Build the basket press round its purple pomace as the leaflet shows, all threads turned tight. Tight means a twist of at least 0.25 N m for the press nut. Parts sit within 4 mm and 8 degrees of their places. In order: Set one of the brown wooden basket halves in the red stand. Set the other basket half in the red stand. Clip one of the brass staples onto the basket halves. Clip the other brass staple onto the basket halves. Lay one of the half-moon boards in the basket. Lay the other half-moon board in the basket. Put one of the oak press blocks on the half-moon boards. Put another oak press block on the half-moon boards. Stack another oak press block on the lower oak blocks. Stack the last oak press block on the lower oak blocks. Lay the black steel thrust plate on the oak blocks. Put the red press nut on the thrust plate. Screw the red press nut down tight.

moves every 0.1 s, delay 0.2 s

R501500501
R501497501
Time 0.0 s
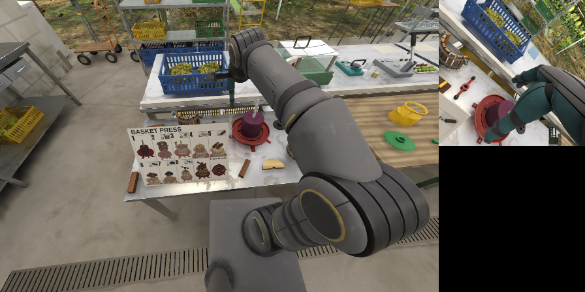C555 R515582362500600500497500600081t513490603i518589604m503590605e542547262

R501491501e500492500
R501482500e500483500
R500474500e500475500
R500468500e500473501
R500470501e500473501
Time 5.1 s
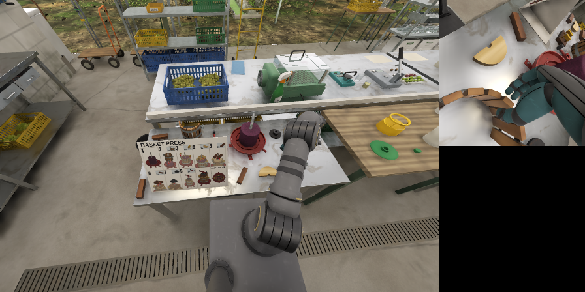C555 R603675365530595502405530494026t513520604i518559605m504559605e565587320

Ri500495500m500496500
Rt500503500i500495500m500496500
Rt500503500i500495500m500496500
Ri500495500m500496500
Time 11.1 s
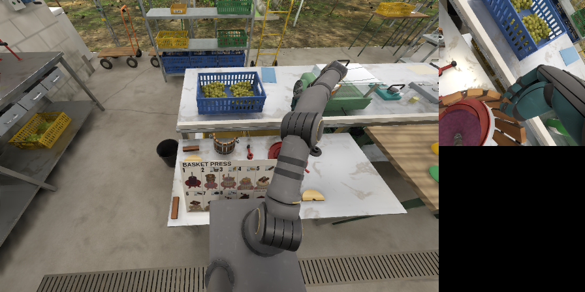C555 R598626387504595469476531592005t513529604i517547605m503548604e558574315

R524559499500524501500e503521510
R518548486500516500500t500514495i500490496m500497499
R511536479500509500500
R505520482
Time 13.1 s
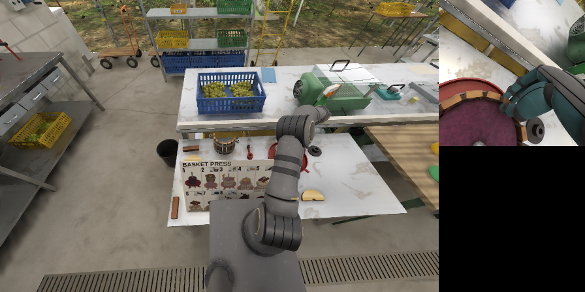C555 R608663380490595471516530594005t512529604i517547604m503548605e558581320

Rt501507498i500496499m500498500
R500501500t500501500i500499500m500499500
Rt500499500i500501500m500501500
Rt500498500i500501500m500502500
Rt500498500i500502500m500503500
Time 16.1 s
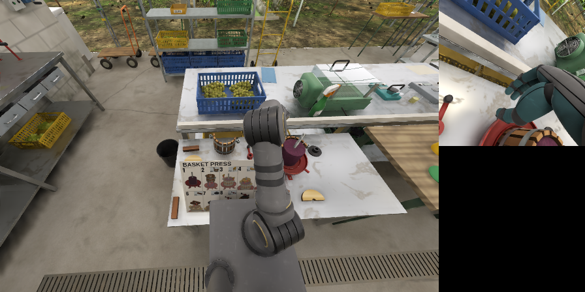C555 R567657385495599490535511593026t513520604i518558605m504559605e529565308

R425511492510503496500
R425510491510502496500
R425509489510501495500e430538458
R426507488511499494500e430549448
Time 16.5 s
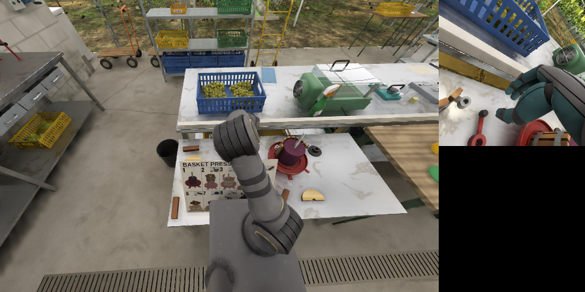C555 R541660384499600501541499591026t513520604i518558605m504559605e511567299

R433505487511498494500
R444503488510498495500
R461502492507499497500
R479501496
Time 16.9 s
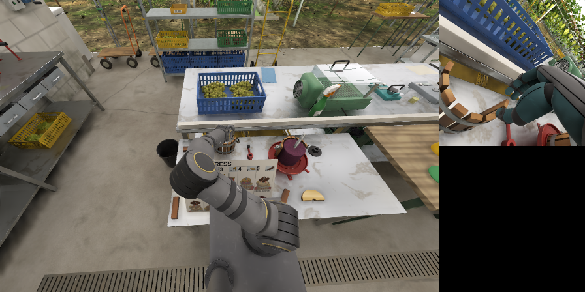C555 R516663380506599514540485590026t513520604i518558605m504559605e488581284

R493501499
hold
hold
hold
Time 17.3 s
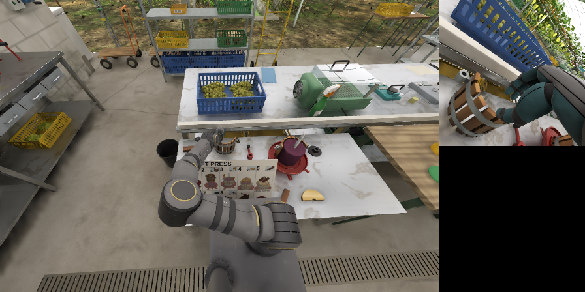C555 R506663379509598520539478589026t513520604i518558605m504559605e481592274

hold
hold
R502500501
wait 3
R502513500
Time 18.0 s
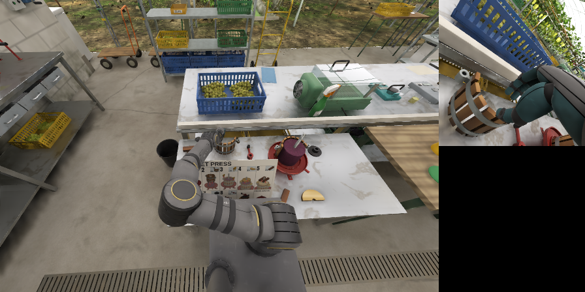C555 R506664379509598520539478589026t513520604i518558605m504559605e481591274

R502525500
R502532501
R502528501
R502518500
R501508500
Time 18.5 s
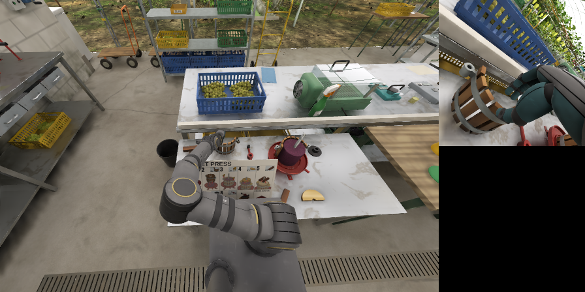C555 R506670379509598520539478589026t513520604i518558605m504559605e481594277

hold
hold
hold
Rt500503500i500498500m500497500
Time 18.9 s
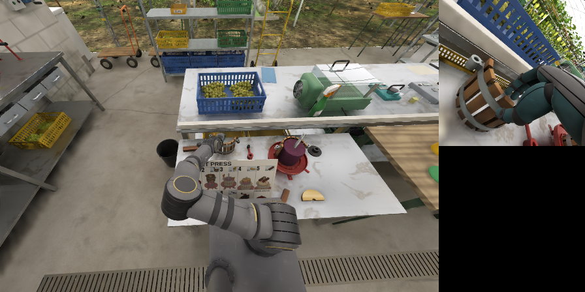C555 R506675379509598520539478589026t513520604i518558605m504559605e481596278

Rt500505500i500496500m500495500
Rt500505500i500496500m500495500
Rt500504500i500495500m500495500
Rt500504500i500495500m500495500
Rt500504500i500495500m500495500
Rt500504500i500495500m500495500
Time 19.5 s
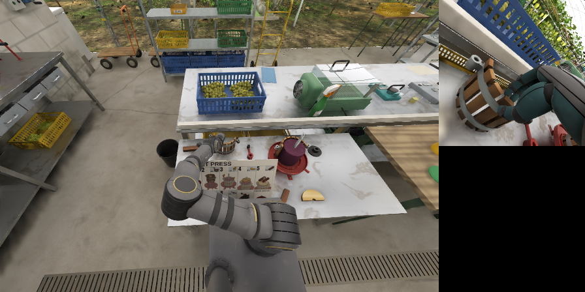C555 R506675379509598520539478589016t513525604i518554605m504554605e481596278

Rt500504500i500495500m500495500
Rt500504500i500495500m500494500
Rt500502499i500498499m500498499
Rt500508497i499495498m500497498
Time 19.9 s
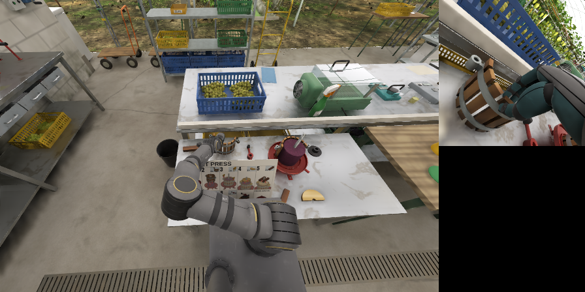C555 R506675379509598520539478589007t513528605i518549606m504548606e481596278

Rt501515494i499492496m500496497
R501498500t501516494i499491496m500495497
R501486500t502516494i500490496m500494497
R502470500t502515495
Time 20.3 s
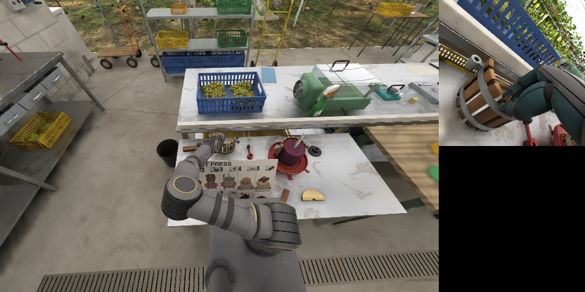C555 R506675379509598520539478589005t513530604i517547605m503547606e481596278

R506450501m501494497
R512435502
R522429504500501500500e511469489
R532430505500502500500e514469494
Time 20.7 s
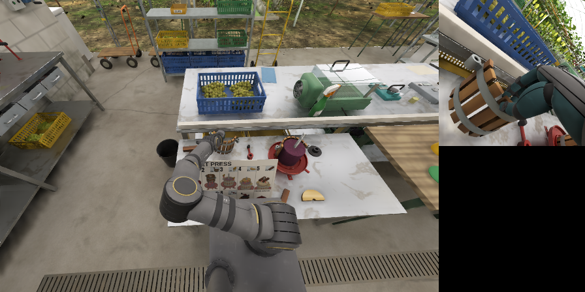C555 R507667379509598520539478590004t513530604i519547605m503548606e482591276

R543437507500503500500e518469501
R553444508500504500500e522467509
R562453509500505499500e526468515
R566459510500505499500e528470519
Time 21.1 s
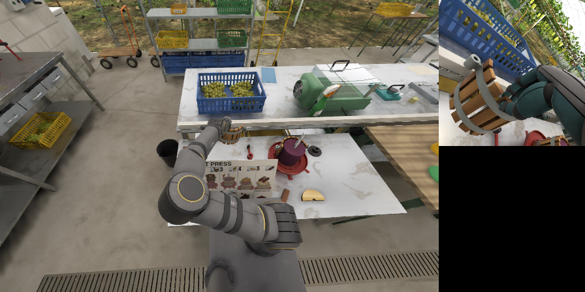C555 R516643380509598520541479589004t514531604i519547605m504548606e487579274

R570467511500505499500e532472523
R573472512500505500500e535475526
R575478511500504500500e538478527
R576480509500504500500
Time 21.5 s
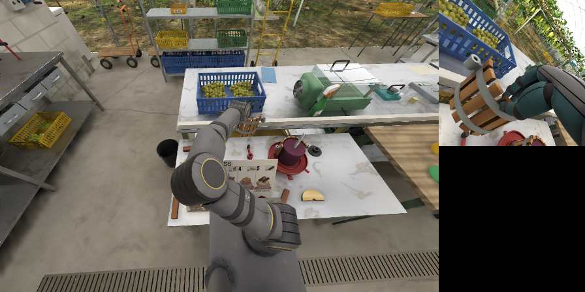C555 R538628383510598519546479586004t514531604i519547605m504548606e496568280

R577482505500504500500
R577483501500504500500
R576484495501504500500
R576486488501503499500
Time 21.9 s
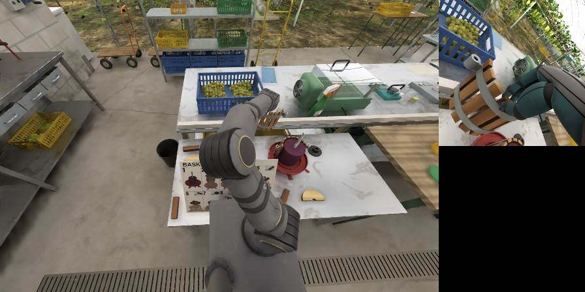C555 R564621386511598517550480584004t514531604i519547605m504548606e510561289

R574487480
R573489474500501499500
R569491466e542488491
R565493459500500500500e538489486
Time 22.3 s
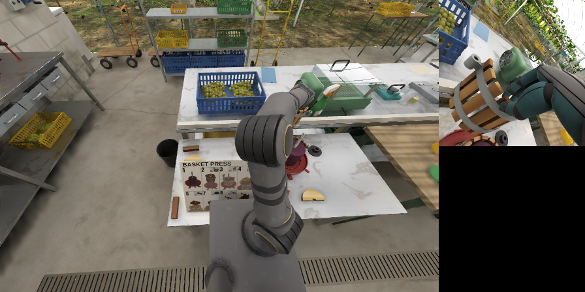C555 R590616383512598517553479582004t514531604i519547605m504548606e527555292

R560495451501499500500e535490480
R556497446501498500500
R551500441501497500500
R546503438500495499500
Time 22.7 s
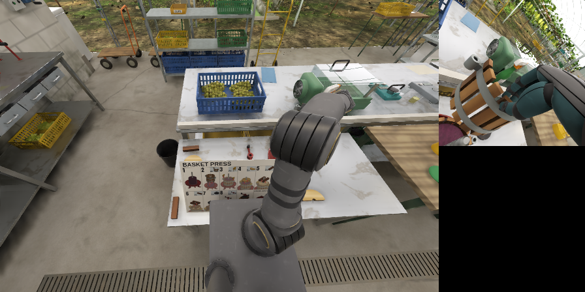C555 R613614369512598517553479582004t514531604i519547605m504548606e541551287

R537509436500493499500
R528515437500492499500
R511523445500490500500
R494530455500488500500
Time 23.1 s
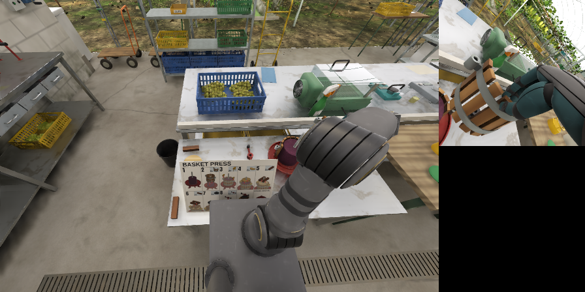C555 R629615348511598519549478585004t514531604i519547605m504548606e549549280

R472537469500486500500
R456543480500485500500
R447547493500484500500
R446551504499485500500
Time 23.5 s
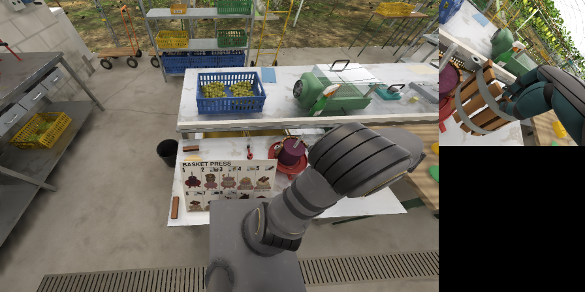C555 R629625331508598521537478590004t514531604i519547605m504548606e552549277

R452553518499487500500
R461552529499490500500e505514549
R474545533500494500500
R485534531
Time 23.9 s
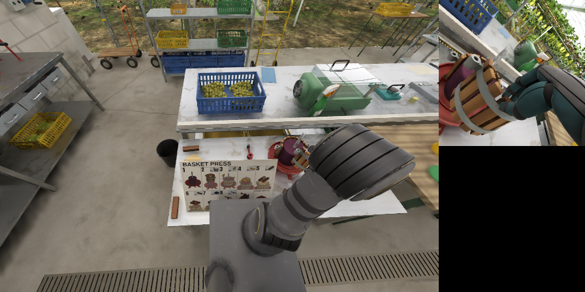C555 R611642331505598522520478595004t514531604i519547605m504548606e552549278

R494519521
hold
R500501503t501514495i498489495m500492496
hold
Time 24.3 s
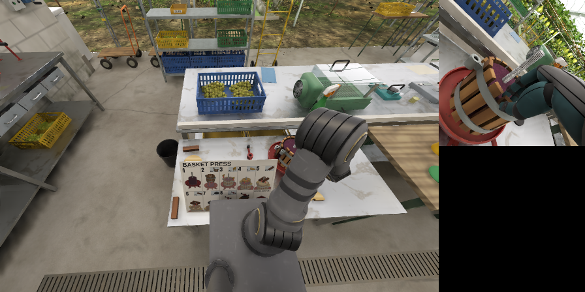C555 R604656341503598521515478596004t514531604i519547605m504548606e554555294

hold
hold
hold
R500498500
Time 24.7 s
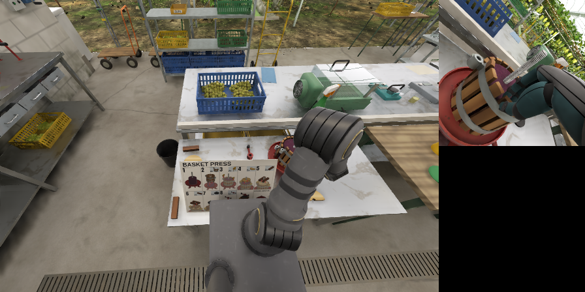C555 R604656342503598522515478596004t514530604i517547605m503547605e554555295

hold
R500498500500499500500
hold
hold
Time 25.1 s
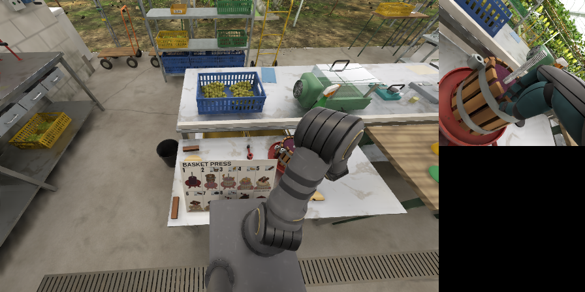C555 R604656342503598522515478596004t514530604i517547605m503547605e554555294

hold
R499503505503498497500
R498507510505496494500
R498512512506495493500
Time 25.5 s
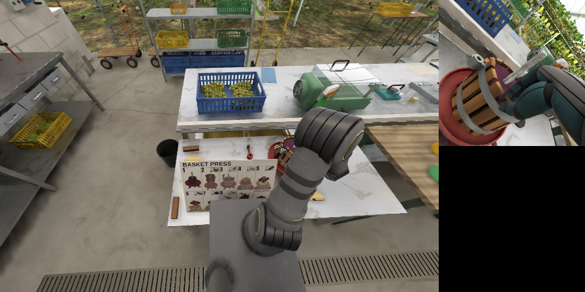C555 R604656342503598522514478597004t514530604i517547605m503547605e554555294

R498514512505496495500
R499515510502497497500
R499513508499499499500
R500508505
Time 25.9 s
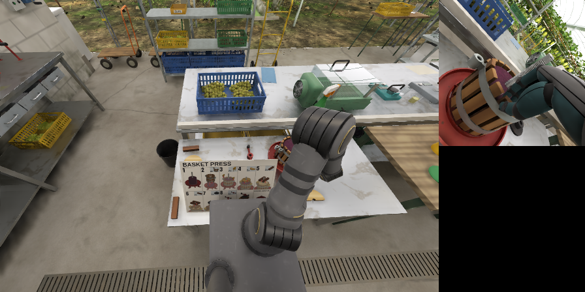C555 R603659346508596527508472596004t514530604i517547605m503547605e555559300

R500503503499500500500
R500501501
Rt500515495m501494497
hold
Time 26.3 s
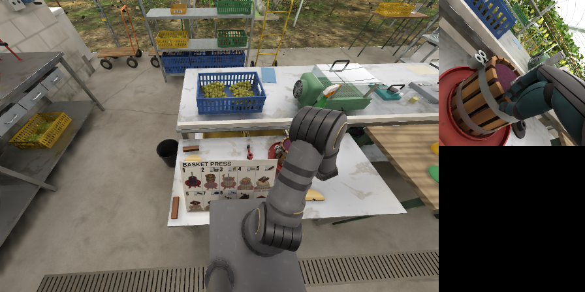C555 R603663348509596527507473596004t514530604i517547605m503547605e556561303

R500502501t500511496i500493497m500495497
Rt500504499i500498499m500498499
Rt500499500i500501500m499501500
Rt500499500i500502500m500502500
Rt500499499i500503500m500503500
Rt500499499i500504500m500503500
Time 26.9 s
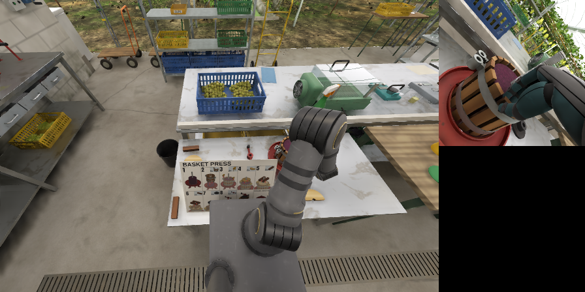C555 R603663348509596527507473596007t513527605i517547604m503547605e556561303

Rt500497499i500507501m500507500
Rt500497500i500508502m500509501
Rt500497500i501509502m500509501
Rt500500501i501510502m500503500
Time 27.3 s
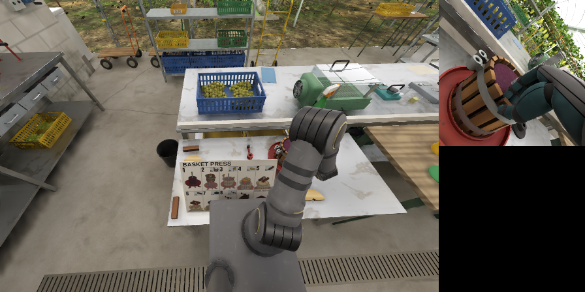C555 R603663348509596527507473596013t513525604i517549604m503551604e556561303

Ri501509502m500499500
Ri501505501
R500500500
Ri500499500
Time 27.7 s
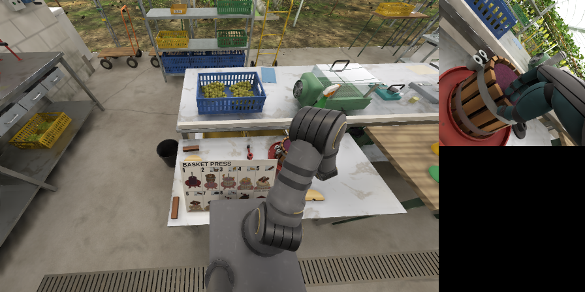C555 R603663348509596527507473596021t513524605i518559606m504556605e556561303

Ri500496500m500499500
Ri499495500
R500498500i499496499
R500490500i499495499
R499481500500499500500
R490473498500493500500i500499500
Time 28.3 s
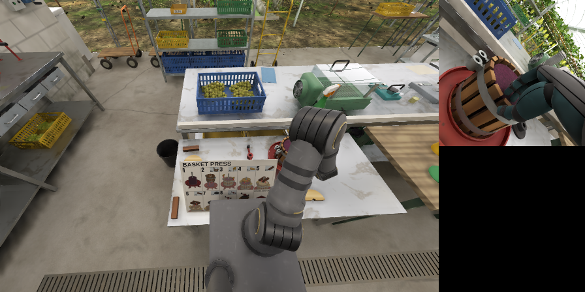C555 R603663348509596527507473596019t513524605i518557606m504555605e556561303

R479471494501486501500
R464467490501477503500
R452464487502469505500i500501500
R443462486501463505500
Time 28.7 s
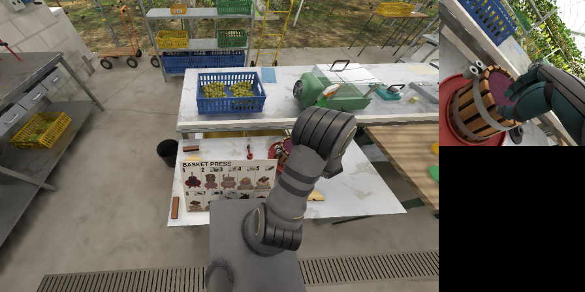C555 R600655347507596527500473596018t513524605i517554606m504555605e553556296

R441462487499461505500
R441465491496460504500
R442467496494461502500
R445471502491461499500
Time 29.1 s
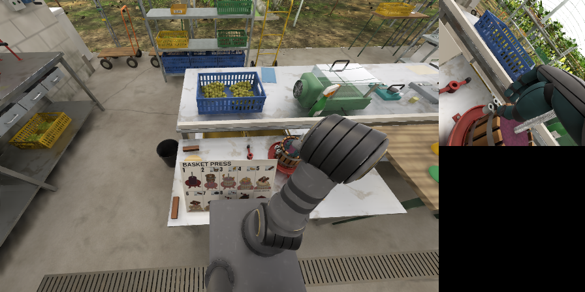C555 R582643343491595528465470589018t513524605i517554606m504555605e550549282

R447475507489462496500
R451480511488463494500
R455485514489463492500
R460492514491463492500
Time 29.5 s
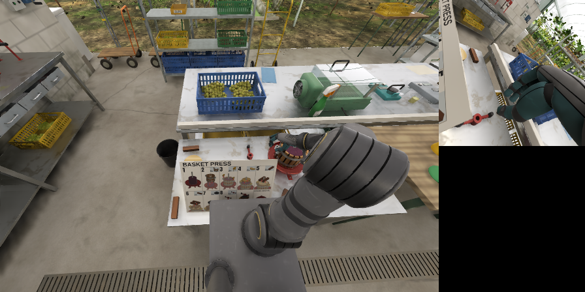C555 R562632342482598513428478566018t513524605i517555606m504555605e548548275

R465499513493463492500
R470505511495463494500
R473508510497463495500
R476511508497462497500
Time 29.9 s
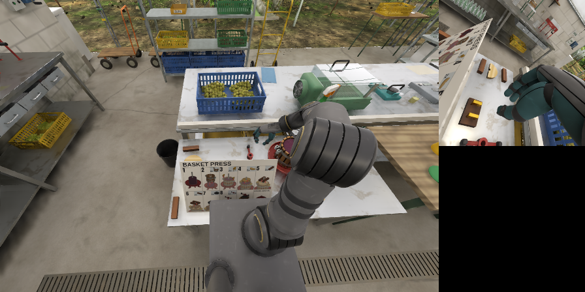C555 R548629346490599494405493529018t513524605i517555606m504555605e544549283

R478513508498462497500e484517533
R480515507498462498500
R481516506498462498500
R483517505498462498500
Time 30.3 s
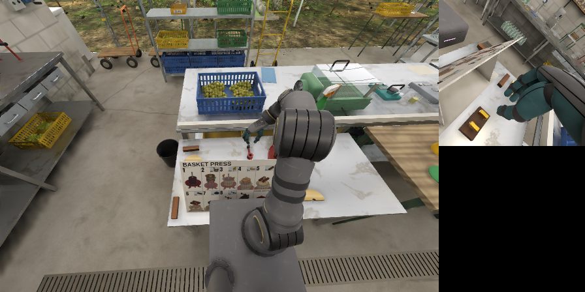C555 R539632349500599488401498484018t513524605i517555606m504555605e540554295

R483519505498462498500
R484521505499462498500
R484524505499463498500
R485528504499463498500
